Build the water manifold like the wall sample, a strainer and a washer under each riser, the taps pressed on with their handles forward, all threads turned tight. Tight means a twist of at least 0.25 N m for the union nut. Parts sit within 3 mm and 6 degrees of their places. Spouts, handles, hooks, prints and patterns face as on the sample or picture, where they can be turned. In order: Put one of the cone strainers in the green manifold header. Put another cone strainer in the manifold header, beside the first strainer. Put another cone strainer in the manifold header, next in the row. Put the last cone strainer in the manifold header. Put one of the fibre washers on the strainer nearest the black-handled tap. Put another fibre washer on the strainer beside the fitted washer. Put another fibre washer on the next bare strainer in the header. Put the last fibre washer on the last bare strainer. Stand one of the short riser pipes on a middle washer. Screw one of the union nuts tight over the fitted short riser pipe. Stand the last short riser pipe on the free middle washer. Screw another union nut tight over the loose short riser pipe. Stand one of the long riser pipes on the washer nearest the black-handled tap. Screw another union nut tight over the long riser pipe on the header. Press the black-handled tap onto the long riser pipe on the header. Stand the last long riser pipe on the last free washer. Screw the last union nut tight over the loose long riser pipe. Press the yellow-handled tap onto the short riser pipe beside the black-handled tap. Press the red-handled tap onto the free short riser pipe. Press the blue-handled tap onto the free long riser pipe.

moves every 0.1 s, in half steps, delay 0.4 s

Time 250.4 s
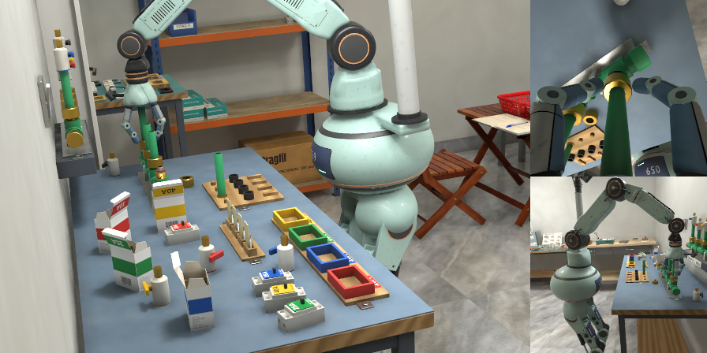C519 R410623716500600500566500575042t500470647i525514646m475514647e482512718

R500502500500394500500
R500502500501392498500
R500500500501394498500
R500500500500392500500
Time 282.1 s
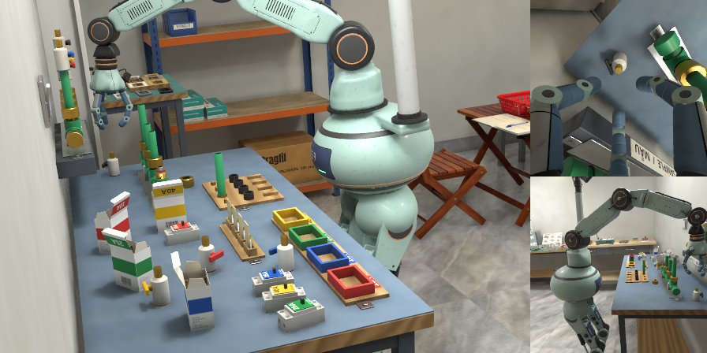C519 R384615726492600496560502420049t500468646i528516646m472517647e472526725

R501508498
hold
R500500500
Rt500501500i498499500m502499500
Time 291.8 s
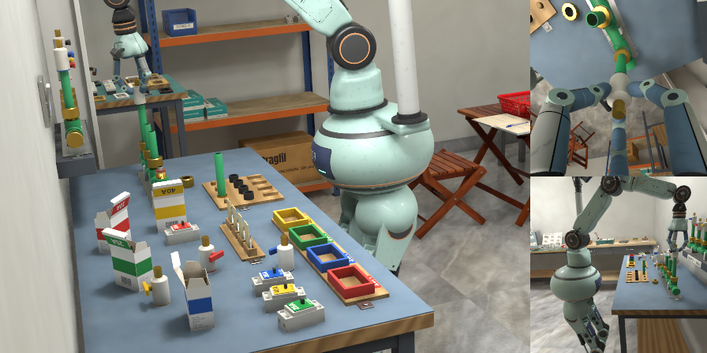C519 R410589715507600506425501567023t500482645i517510645m483511646e489504716

R501510498
R501510498
R500510500
R500510500
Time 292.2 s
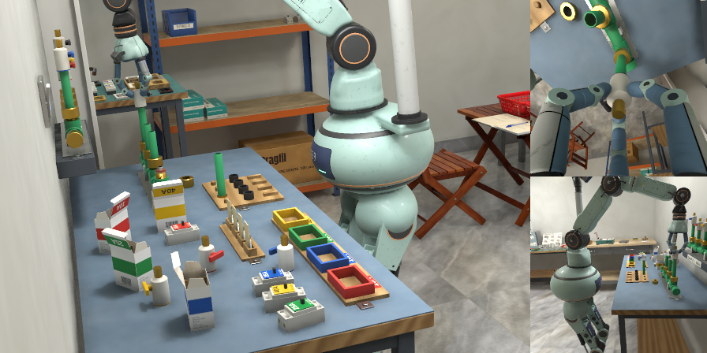C519 R410592715507600506425501567023t500482645i517510645m483511645e489505716

R501508498
R500500500t500530481i461479465m539477465
hold
hold
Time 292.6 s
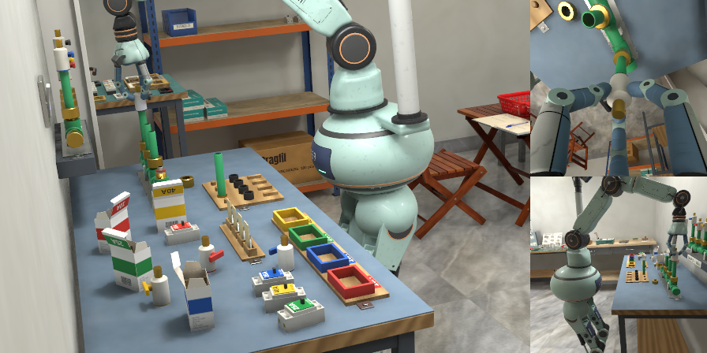C519 R410594715507600506425501567023t500482645i517510645m483511645e488505716

R501500498
hold
hold
R501500498498484499500
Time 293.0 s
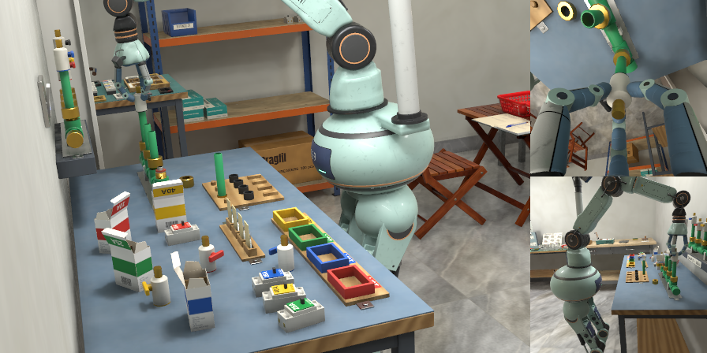C519 R410594715507600506425501567023t500482645i517510645m483511645e488505716

R501500498498468499500
R501500498498476499500
R499500498
hold
hold
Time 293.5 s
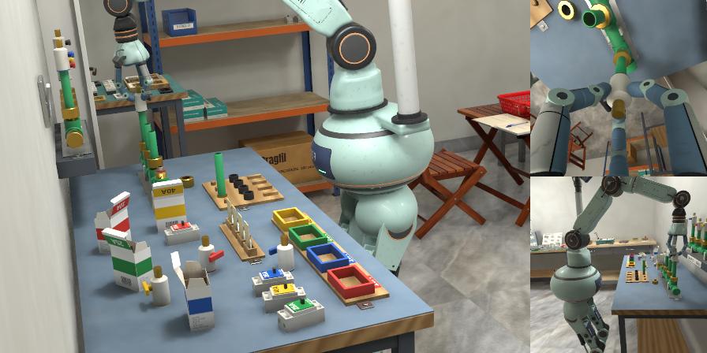C519 R410594715507600506422501563023t500482645i516510645m482511645e488505716

R499500498500496500500
R499502498500494500500
R501506498498496499500
R501512498
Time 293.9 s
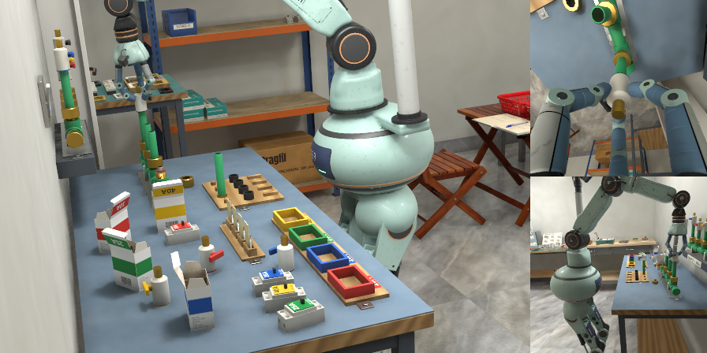C519 R410594715506600506416502554023t500482645i516510645m482511645e489505716

R499516498
R499522498
R499528498
R499532498501500498500t500532479i463478468m539477467
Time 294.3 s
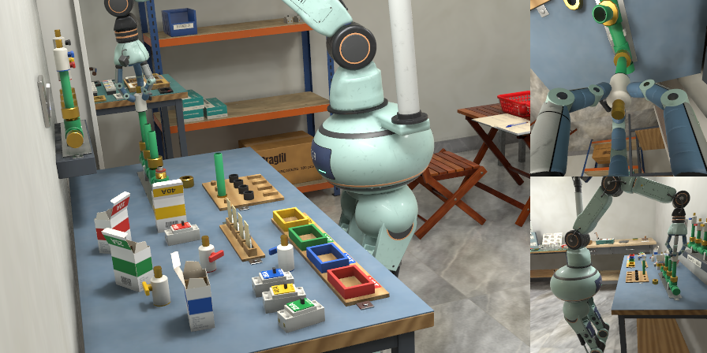C519 R410594715506600506414502552023t500482645i516510645m482511645e488505716

R499536498
R499540498
R499540498
hold
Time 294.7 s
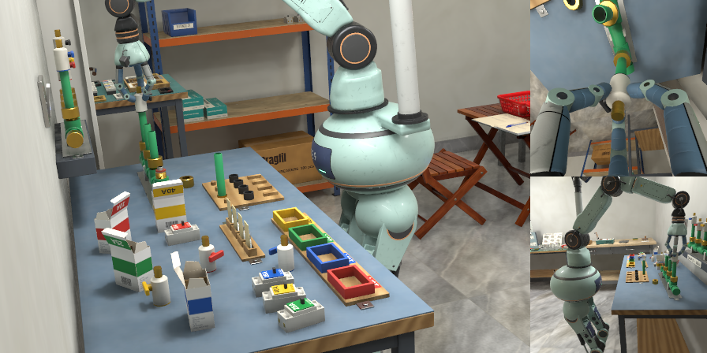C519 R410595715506600506414502552023t500482645i516511644m482511645e488505716

R499528498
R499518498
R499506498
R499498498
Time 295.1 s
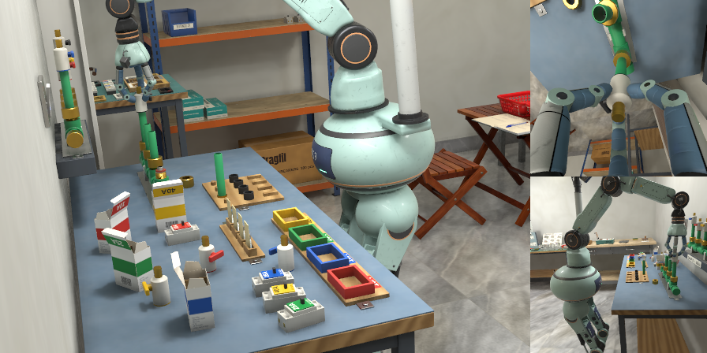C519 R410595715505600506414501551022t500483644i515511644m481511645e488505716

R499496498
hold
hold
hold
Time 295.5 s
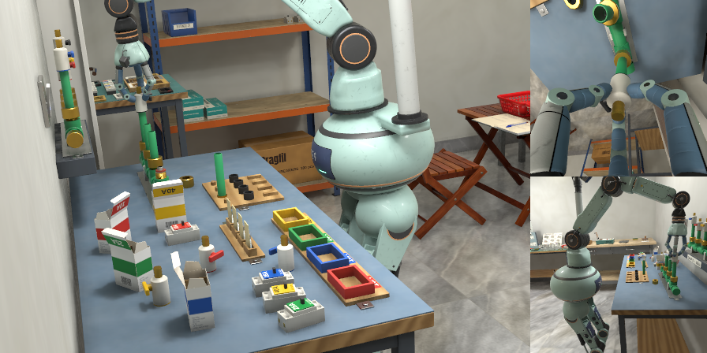C519 R410595715506600506414502551023t500483645i516511644m482511645e488505716

hold
R499494498t500536473i459475458m544475456
R499492498t500537471i458474455m545474454
R499488498
R499484498
R499482498
R501478498m545474453
R501476498
R501488498
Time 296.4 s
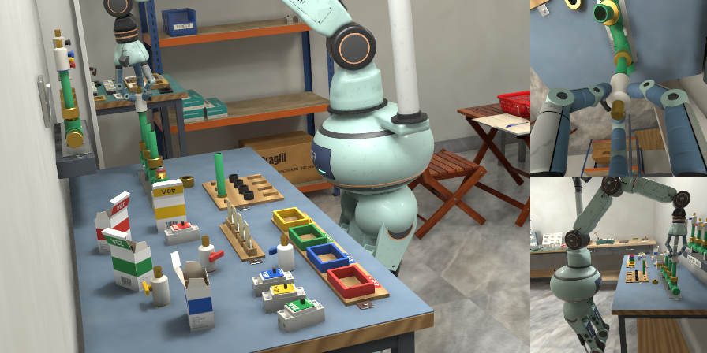C519 R410594715507600506414503552022t500482645i516510645m482511645e488505716

R498494499
R500494500
R500494500
R500494500
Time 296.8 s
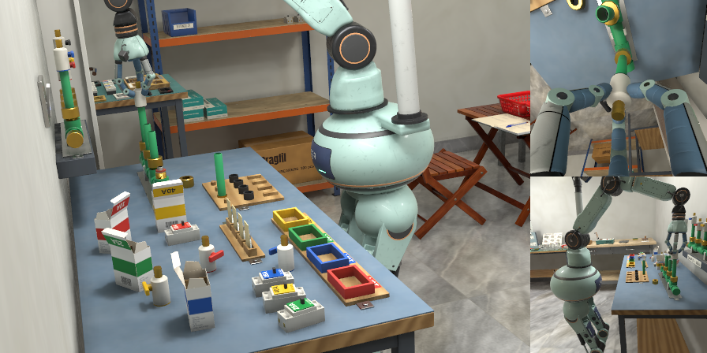C519 R410591715506600506414502552022t500483644i516510644m482511645e489504716

R499496502
hold
hold
hold
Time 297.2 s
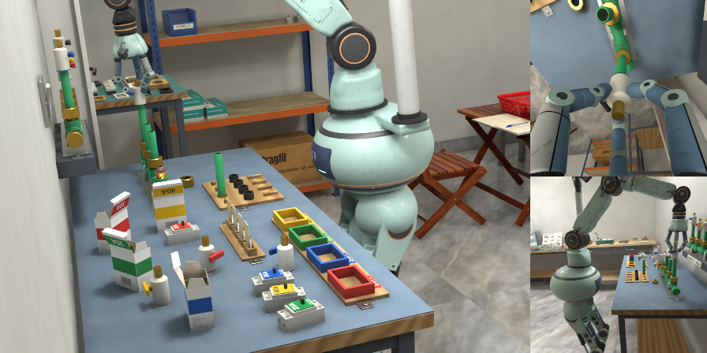C519 R410590715507600506414502552022t500483644i516510644m482511645e489504716

R500500500500506500500
R500500500500516500500
R500502500500520500500
R500504500500518500500
R500504500500512500500
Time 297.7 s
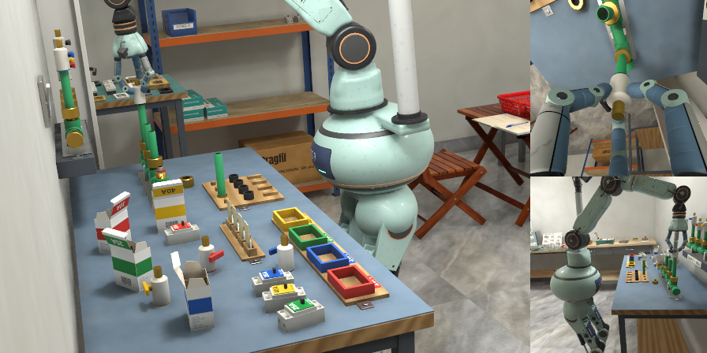C519 R410589715507600506414503552022t500483644i516510644m482511645e489504717

R500506500500506500500
R500510500
R500510500
R501508498
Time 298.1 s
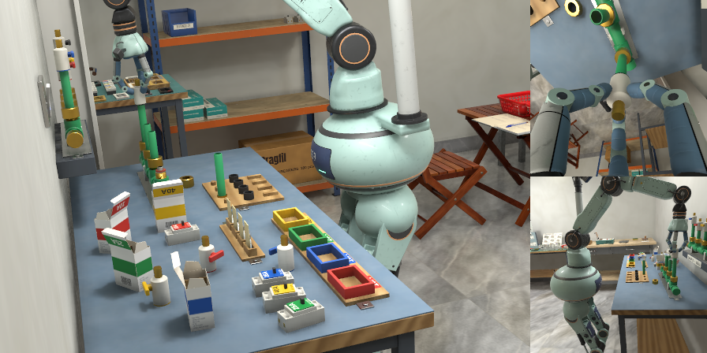C519 R410590715507600505422503562022t500483644i516510644m482511645e489505717

R501508498
R500510500
R500510500
R500508500
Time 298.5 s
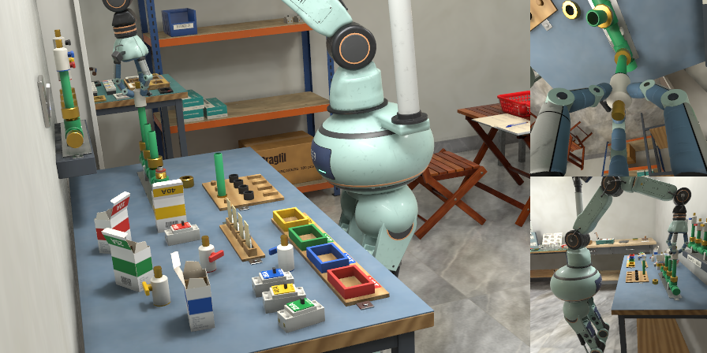C519 R410591715508600505423503564022t500483644i516510644m482511645e488505717

R500508500
R500508500
R500500500
hold
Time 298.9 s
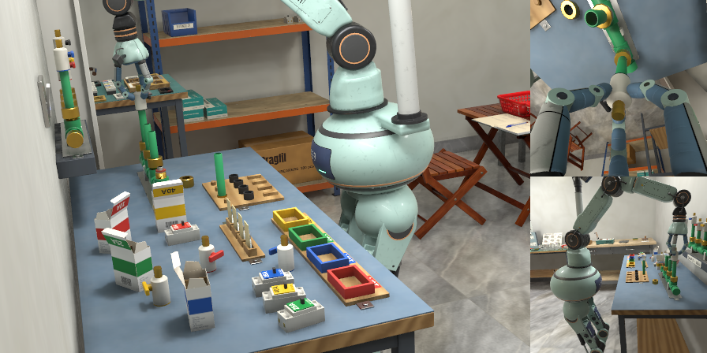C519 R410593715508600505423503564022t500483644i516510644m482511645e488506717

hold
hold
hold
hold
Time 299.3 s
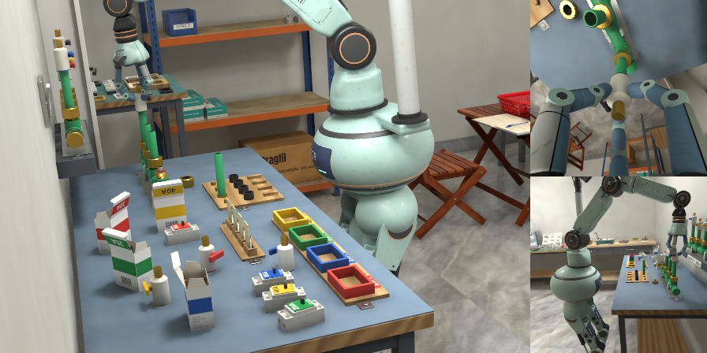C519 R410594715507600505423502564022t500483644i516510644m482511645e488506717

hold
R501506498
R501512498
R500516500
R500522500
R500528500
R500532500
R500538500
